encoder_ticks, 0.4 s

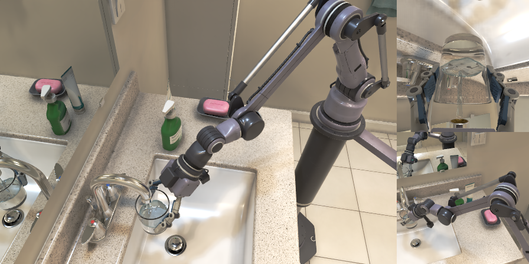R joints 4 38 134 1 48 -1, 660 -44 50, 67 -4 -74, 6 100 0, 75. Camera 799 312 751, -41 -54 -74, -81 59 2
2093,2485,3570,2054,2591,2037,75

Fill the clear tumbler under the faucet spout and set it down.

2093,2483,3569,2054,2591,2037,62
